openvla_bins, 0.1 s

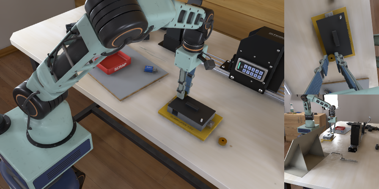R 149 -13 946, -4 73 68, -66 49 -57, 24. Base. Camera 697, 4 -73 -68

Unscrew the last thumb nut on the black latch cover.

128 128 128 130 97 99 0 128 128 128
